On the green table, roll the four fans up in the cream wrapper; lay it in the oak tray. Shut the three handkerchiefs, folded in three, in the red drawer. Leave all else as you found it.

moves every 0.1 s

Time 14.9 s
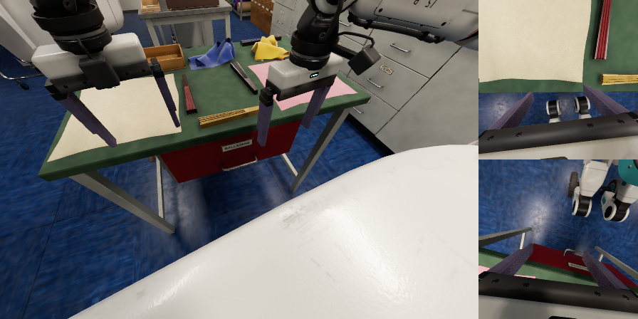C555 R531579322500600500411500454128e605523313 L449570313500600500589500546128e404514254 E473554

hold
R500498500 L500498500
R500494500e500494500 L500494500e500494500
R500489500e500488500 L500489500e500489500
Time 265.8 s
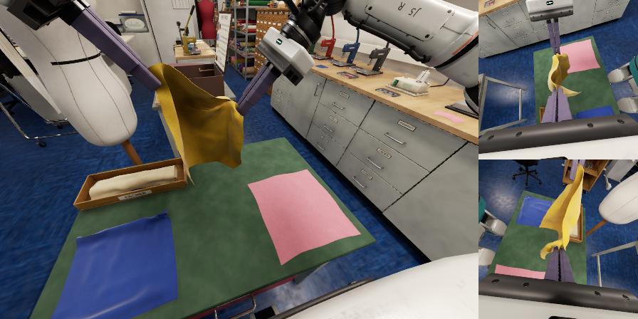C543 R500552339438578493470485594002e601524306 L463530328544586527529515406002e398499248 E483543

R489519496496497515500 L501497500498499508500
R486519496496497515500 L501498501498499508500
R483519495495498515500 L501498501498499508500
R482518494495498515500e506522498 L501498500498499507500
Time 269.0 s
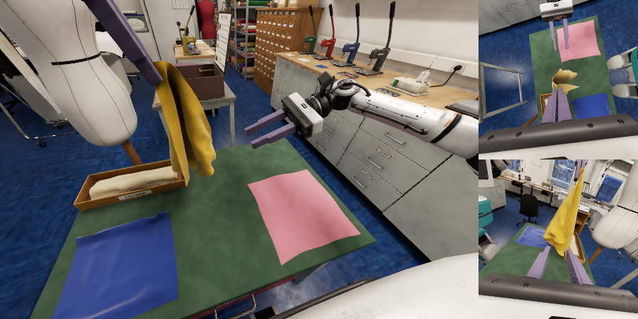C543 R509570339409536477471485594043e616548296 L463529328524594523529515406002e411492252 E483543

R503501501
hold
hold
hold
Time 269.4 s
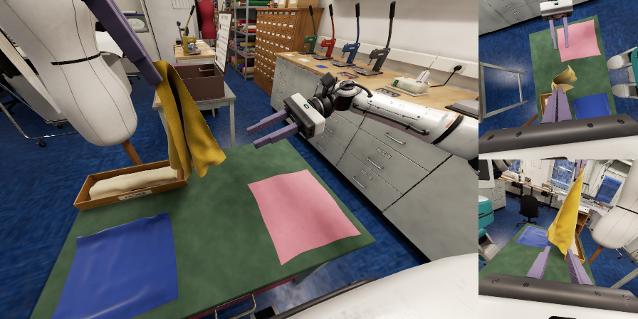C543 R510570340409536477471485594043e617548295 L463529328524594523529515406002e411492252 E483543

hold
hold
hold
hold
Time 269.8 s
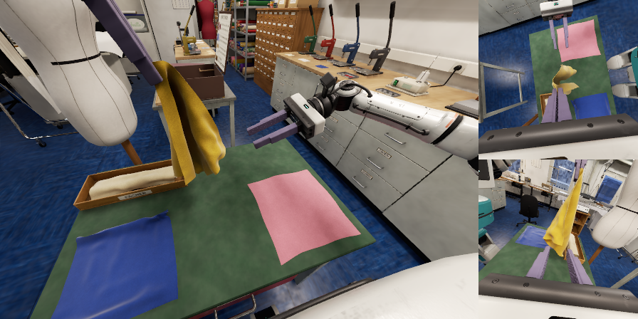C543 R510570340409536477471485594043e617548295 L463529328524594523529515406002e411492252 E483543

hold
hold
hold
hold
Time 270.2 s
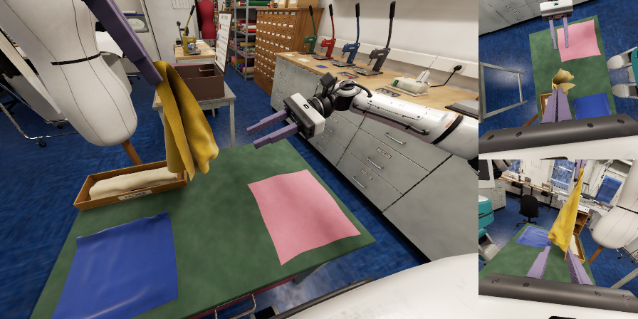C543 R510570340409536477471485594043e617548295 L463529328524594523529515406002e411492252 E483543

hold
hold
hold
hold
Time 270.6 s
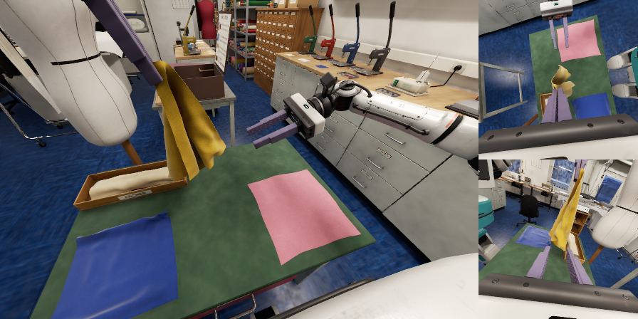C543 R510570340409536477471485594043e617548295 L463529328524594523529515406002e411492252 E483543

hold
hold
hold
hold
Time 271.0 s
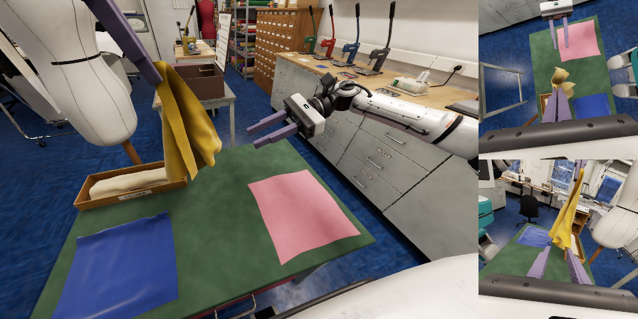C543 R510570340409536477471485594043e617548295 L463529328524594523529515406002e411492252 E483543

hold
hold
hold
hold
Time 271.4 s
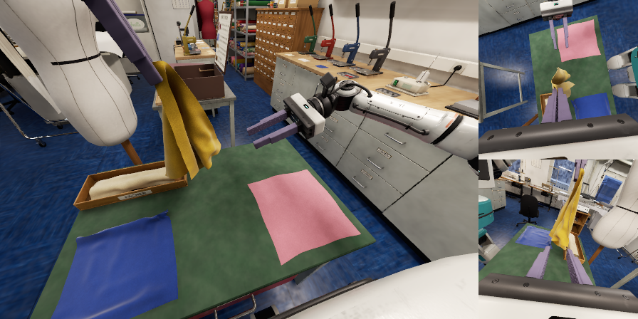C543 R510570340409536477471485594043e617548295 L463529328524594523529515406002e411492252 E483543

hold
hold
hold
hold
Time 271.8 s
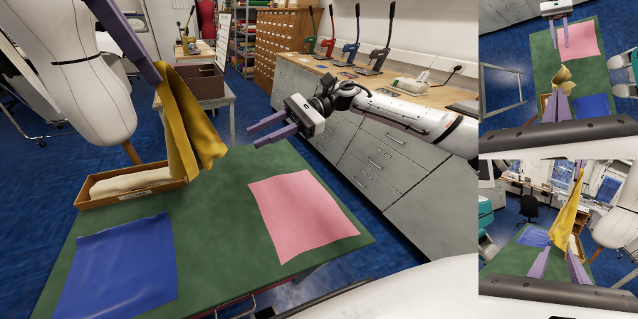C543 R510570340409536477471485594043e617548295 L463529328524594523529515406002e411492252 E483543

hold
hold
hold
hold
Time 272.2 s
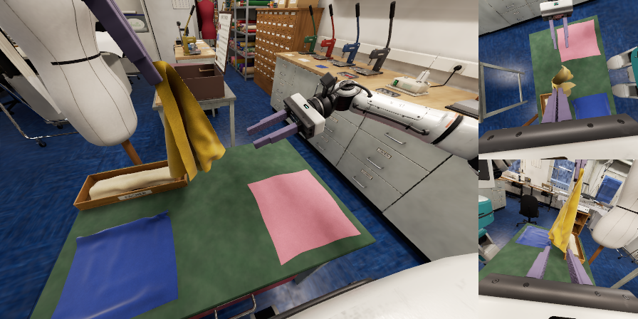C543 R510570340409536477471485594043e617548295 L463529328524594523529515406002e411492252 E483543

hold
hold
hold
hold
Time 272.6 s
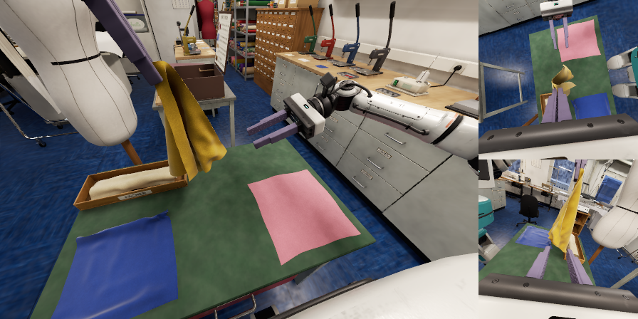C543 R510570340409536477471485594043e617548295 L463529328524594523529515406002e411492252 E483543

hold
hold
hold
hold
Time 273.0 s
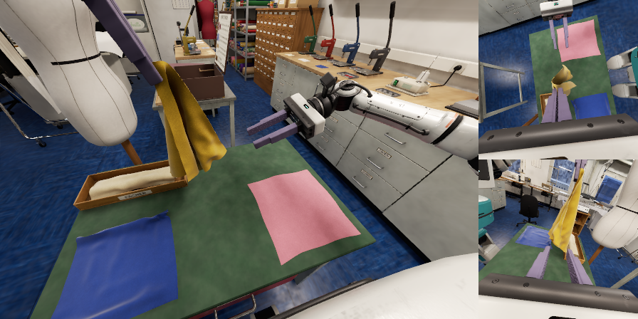C543 R510570340409536477471485594043e617548295 L463529328524594523529515406002e411492252 E483543

hold
hold
hold
hold
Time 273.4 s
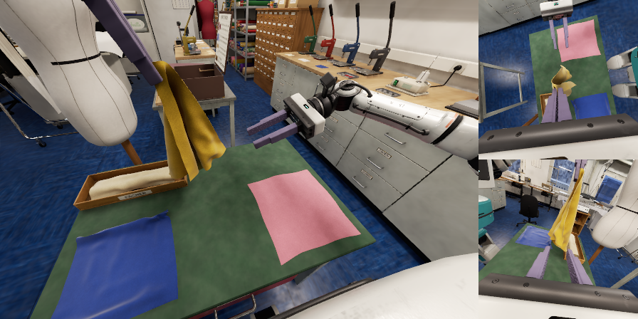C543 R510570340409536477471485594043e617548295 L463529328524594523529515406002e411492252 E483543

hold
hold
hold
hold
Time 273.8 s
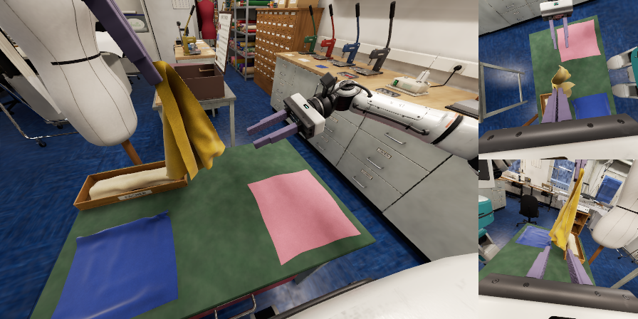C543 R510570340409536477471485594043e617548295 L463529328524594523529515406002e411492252 E483543

hold
hold
hold
hold
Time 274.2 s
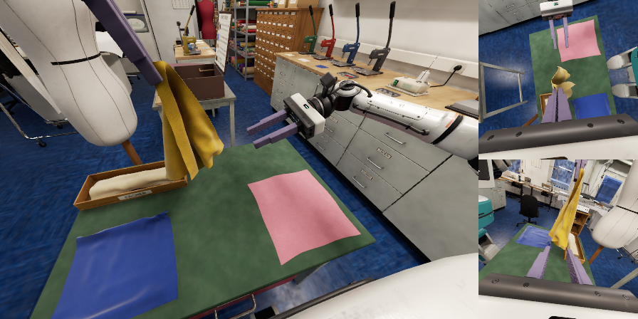C543 R510570340409536477471485594043e617548295 L463529328524594523529515406002e411492252 E483543

hold
hold
hold
hold
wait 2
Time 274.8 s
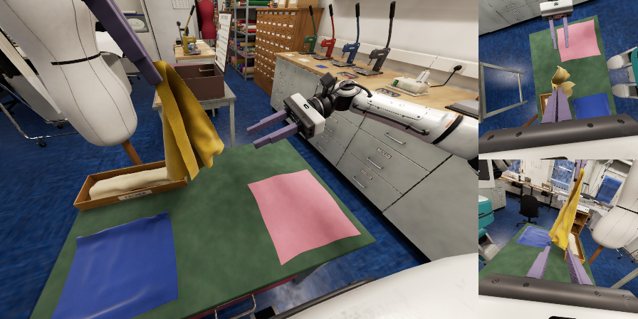C543 R510570340409536477471485594043e617548295 L463529328524594523529515406002e411492252 E483543

hold
hold
hold
hold
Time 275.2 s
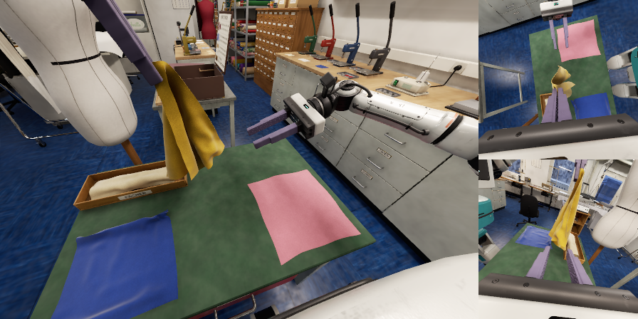C543 R510570340409536477471485594043e617548295 L463529328524594523529515406002e411492252 E483543

hold
hold
hold
hold
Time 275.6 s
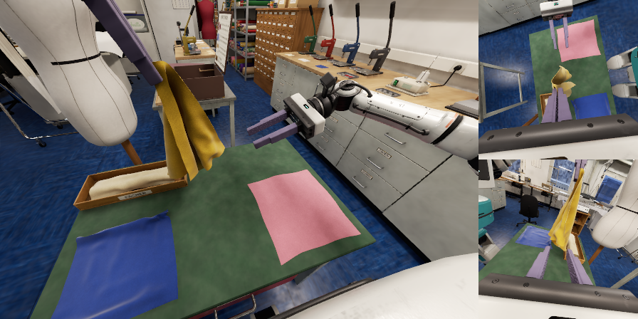C543 R510570340409536477471485594043e617548295 L463529328524594523529515406002e411492252 E483543

hold
hold
hold
hold
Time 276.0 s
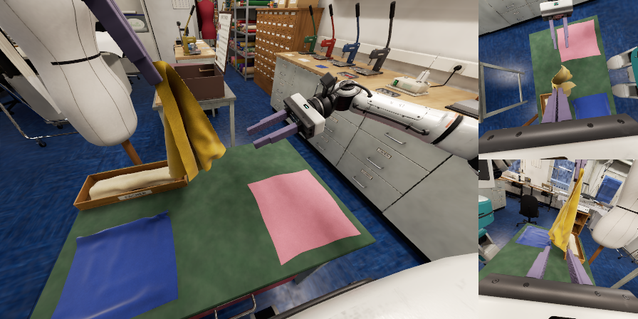C543 R510570340409536477471485594043e617548295 L463529328524594523529515406002e411492252 E483543

hold
hold
hold
hold
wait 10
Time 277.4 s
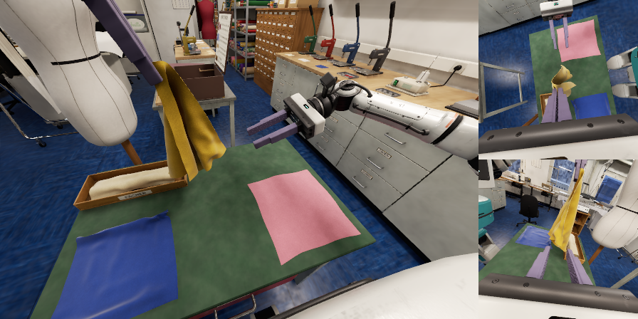C543 R510570340409536477471485594043e617548295 L463529328524594523529515406002e411492252 E483543

hold
hold
hold
hold
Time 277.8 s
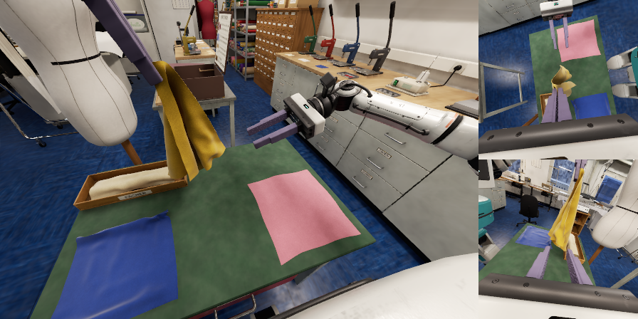C543 R510570340409536477471485594043e617548295 L463529328524594523529515406002e411492252 E483543

hold
hold
hold
hold
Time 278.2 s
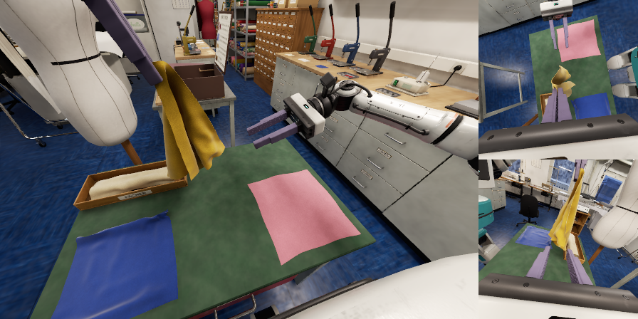C543 R510570340409536477471485594043e617548295 L463529328524594523529515406002e411492252 E483543

hold
hold
hold
hold
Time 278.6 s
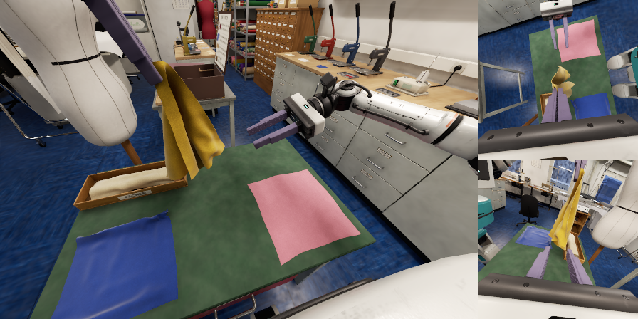C543 R510570340409536477471485594043e617548295 L463529328524594523529515406002e411492252 E483543

hold
hold
hold
hold
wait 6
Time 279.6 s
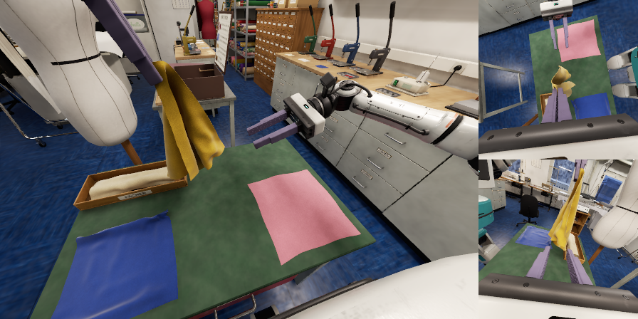C543 R510570340409536477471485594043e617548295 L463529328524594523529515406002e411492252 E483543

hold
hold
hold
hold
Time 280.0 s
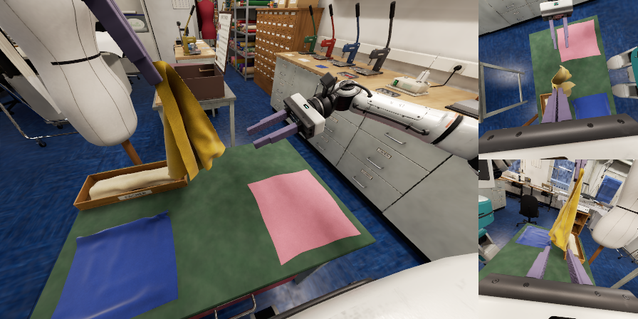C543 R510570340409536477471485594043e617548295 L463529328524594523529515406002e411492252 E483543

hold
hold
hold
hold
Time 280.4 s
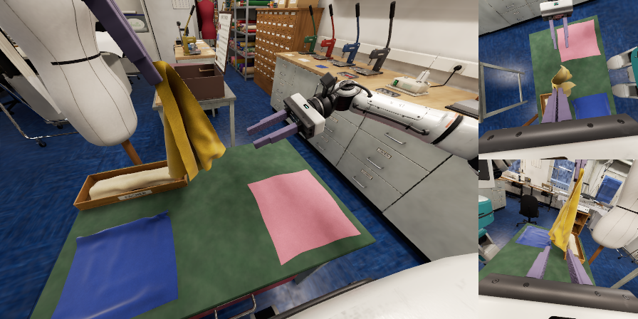C543 R510570340409536477471485594043e617548295 L463529328524594523529515406002e411492252 E483543

hold
R498501501499496499500
R495503501497493499500
R492504502496491500500 L500500500
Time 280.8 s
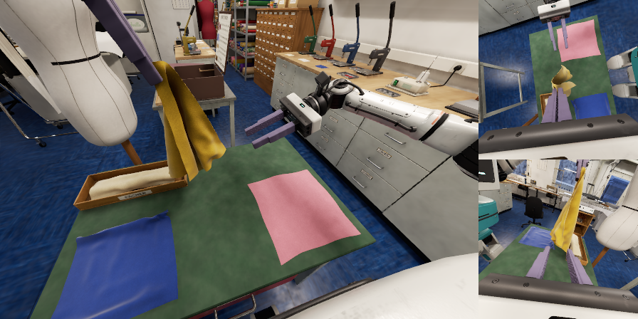C543 R508571340412536470464488592043e613549299 L463529328524594523529515406002e411492252 E483543

R491504502495489501500
R490504502493489502500
R490505503492489503503
R490506503492490505500
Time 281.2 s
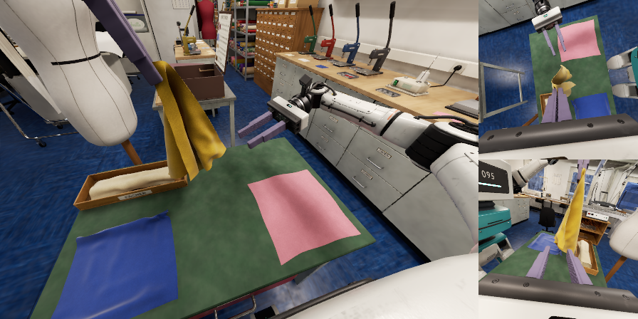C543 R504573341417528452449496586043e600552308 L463529328524594523529515406002e411492252 E483543

R489505502492491506500
R490504502493493507500
R491504502493495507500
R493504501494497506500
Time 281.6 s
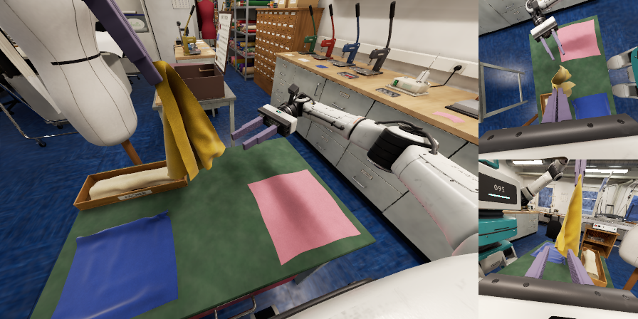C543 R500575342420513441440500580046e586558313 L463529328524594523529515406002e411492252 E483543

R495502501496498505500
R498501501498499503500
hold
R500500500
hold
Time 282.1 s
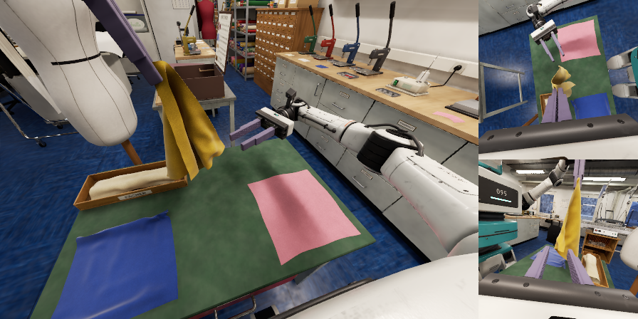C543 R499575342421509440439500580046e581560314 L463529328524594523529515406002e411492252 E483543

R499500499
R492501496
R484502492e500499501
R478503489
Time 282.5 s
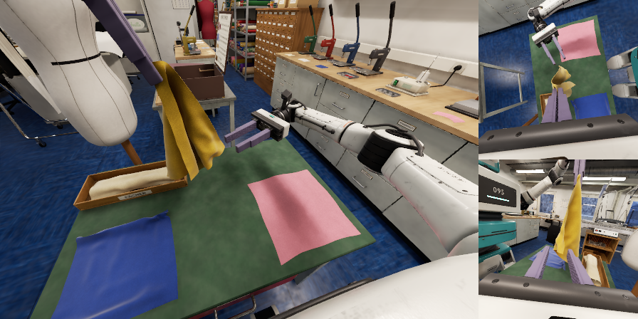C543 R494576340421509440439500579046e581560314 L463529328524594523529515406002e411492252 E483543

R477504489
R480504490
R484502492
R491501495
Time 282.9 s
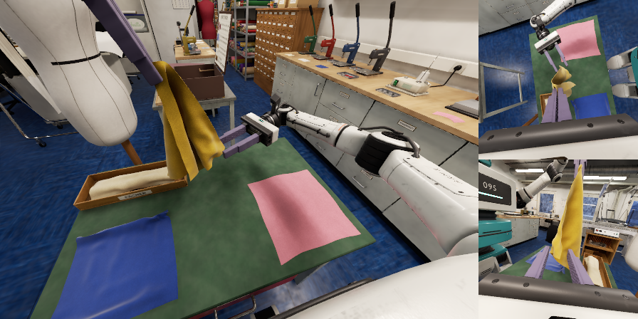C543 R486577336421509440439500579046e580561314 L463529328524594523529515406002e411492252 E483543

hold
hold
hold
R500500500
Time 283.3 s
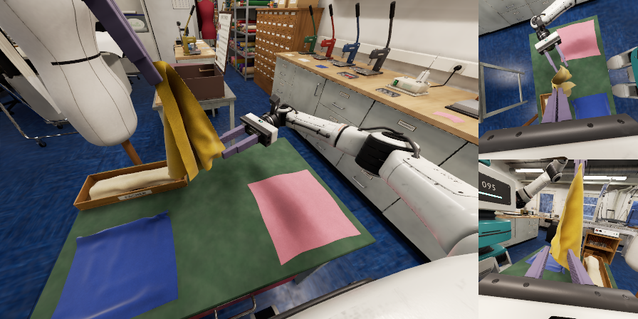C543 R486577335421509440439500580046e581562314 L463529328524594523529515406002e411492252 E483543

R500500500500500500460
R500500500500500500460
R500500500500500500460
hold
hold
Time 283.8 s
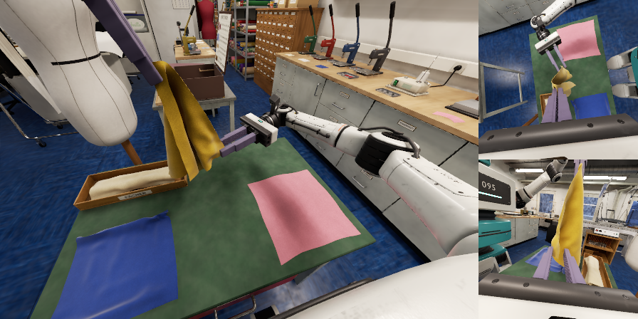C543 R486577335421509440439500580016e581562314 L463529328524594523529515406002e411492252 E483543

R500500500500500500473
hold
hold
hold
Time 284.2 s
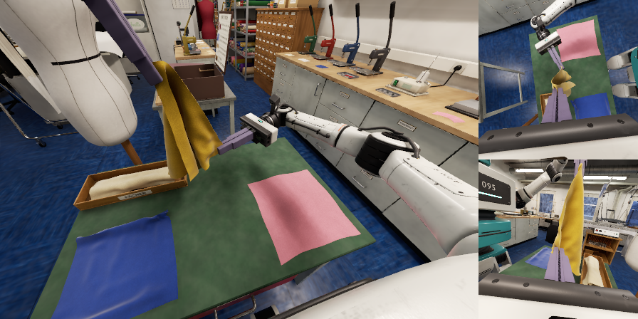C543 R486577335421509440439500580002e581562314 L463529328524594523529515406002e411492252 E483543

hold
hold
hold
hold
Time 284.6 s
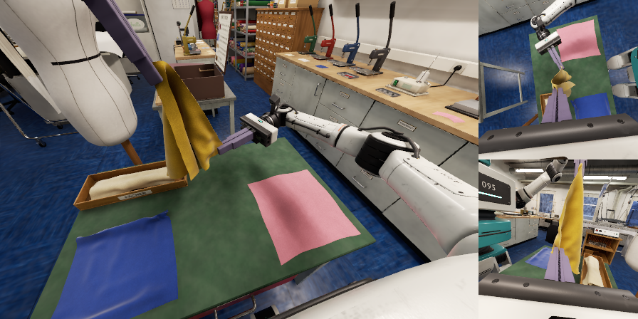C543 R486577335421509440439500580002e581562314 L463529328524594523529515406002e411492252 E483543

hold
hold
hold
hold
hold
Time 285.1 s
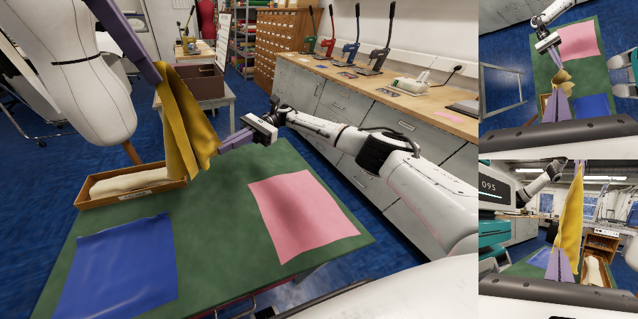C543 R486577335421509440439500580002e581562314 L463529328524594523529515406002e411492252 E483543

hold
hold
hold
hold
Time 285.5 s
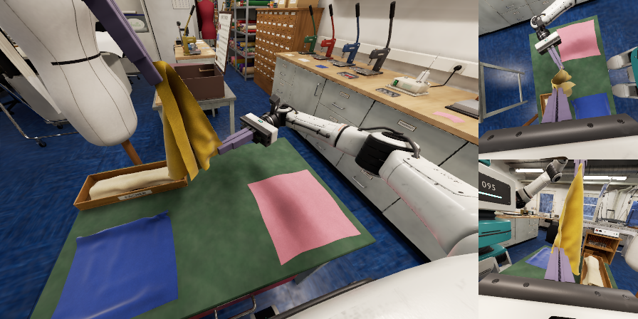C543 R486577335421509440439500580002e581562314 L463529328524594523529515406002e411492252 E483543

hold
hold
hold
hold
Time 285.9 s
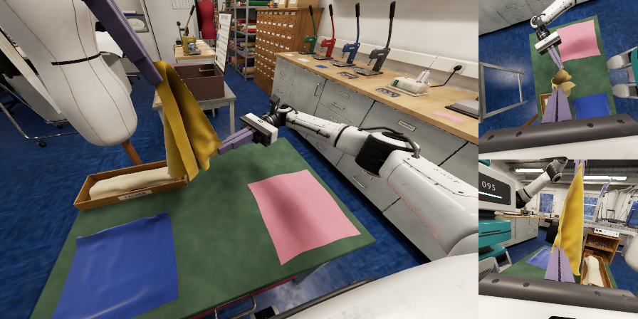C543 R486577335421509440439500580002e581562314 L463529328524594523529515406002e411492252 E483543

hold
hold
R503498500501499497500 L499502498499500500500
R507496500502498495500 L499504496
R509494499504497493500 L498505495499500499500
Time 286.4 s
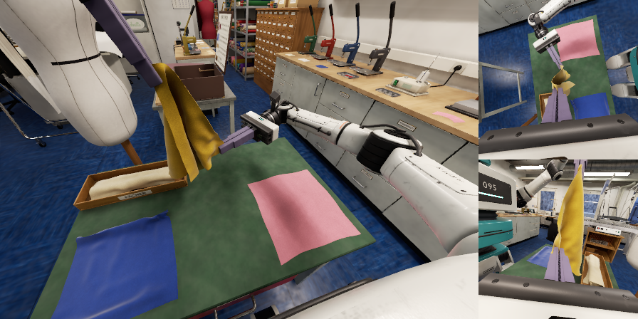C543 R488576335422513439438501579002e581560314 L463529327524595522529514406002e410492252 E483543

R510493499505498491500 L498505495499500499500
R511493499506499489500 L497506494498500500500
R512492500506500489500 L498507493498500500500
R513491500507502488500 L498507493
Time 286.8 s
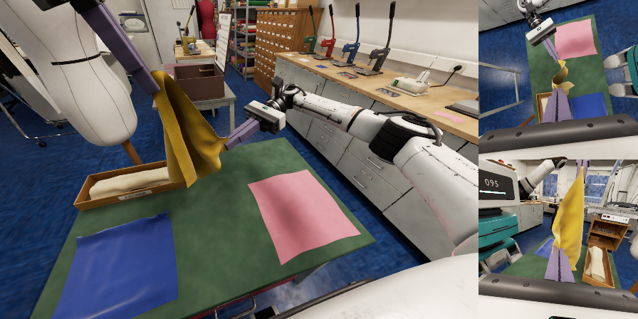C543 R492573335426529439437504578002e585552314 L462532324525595520530512405002e408493251 E483543

R513491499508503487500 L497507493499500499500
R513490498508504487500 L497508492498501499500
R513491498507505488500 L497508491
R512491497507506489500e520478490 L497508491498500500500
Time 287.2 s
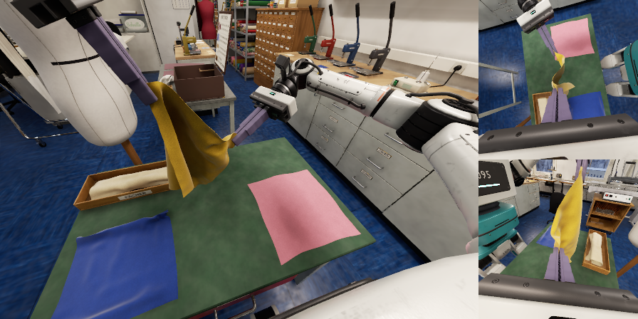C543 R497569335430548447443505582002e593543312 L461535322526595518529510405002e404494249 E483543

R511490497507506489500 L498508491498500500500
R511491496506505490500 L498508490498500499500
R510491494505504490500 L498509490498500499500
R510490491505504490500 L498510488
